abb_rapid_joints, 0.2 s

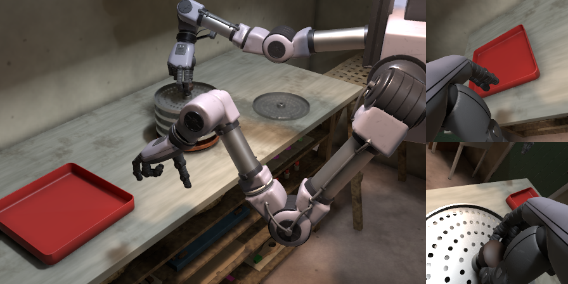R joints 71 1 38 39 -109 -85, 663 -180 197, 1 0 -100, -12 99 0, 34, tips 16 21 124, 23 70 125, 5 70 125, -12 42 56, -28 40 51. L joints 25 13 123 13 -110 7, 511 314 200, 0 0 -100, -100 0 0, 96, tips 15 12 123, 26 -105 124, 5 -106 125, -11 -40 66, -27 -38 60. Torso joints 459. Base. Camera 78 1135 866, 30 -80 -52, -94 -35 -1
T_ROB_R: MoveAbsJ [71.0,0.9,38.0,39.4,-109.3,-84.6], vmax, fine, tool0;
T_ROB_R: g_MoveTo 34.0;
T_ROB_R: Set_thumb [16.5,20.7,124.3];
T_ROB_R: Set_index [22.5,69.8,125.3];
T_ROB_R: Set_middle [5.0,69.5,125.1];
T_ROB_R: Set_ring [-11.7,42.2,56.4];
T_ROB_R: Set_little [-27.6,39.5,51.4];
T_ROB_L: MoveAbsJ [24.8,12.6,122.9,13.1,-109.9,7.2], vmax, fine, tool0;
T_ROB_L: g_MoveTo 96.0;
T_ROB_L: Set_thumb [15.0,12.3,123.0];
T_ROB_L: Set_index [25.9,-105.4,124.4];
T_ROB_L: Set_middle [5.0,-106.2,125.3];
T_ROB_L: Set_ring [-11.3,-39.8,66.2];
T_ROB_L: Set_little [-27.1,-37.8,59.8];
Set_torso [458.6];
Set_base [0.0,0.0,0.0];

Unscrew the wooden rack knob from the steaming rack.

T_ROB_R: MoveAbsJ [69.1,0.9,42.1,39.7,-109.5,-81.2], vmax, fine, tool0;
T_ROB_R: g_MoveTo 20.0;
T_ROB_R: Set_thumb [16.5,26.7,123.3];
T_ROB_R: Set_index [22.5,66.8,124.3];
T_ROB_R: Set_middle [5.0,66.5,124.1];
T_ROB_R: Set_ring [-11.5,41.4,56.9];
T_ROB_R: Set_little [-27.4,39.6,51.3];
T_ROB_L: MoveAbsJ [24.9,12.6,122.8,13.1,-109.9,7.2], vmax, fine, tool0;
T_ROB_L: Set_thumb [15.0,11.9,123.1];
T_ROB_L: Set_ring [-11.2,-39.7,66.3];
T_ROB_L: Set_little [-26.8,-37.5,60.0];
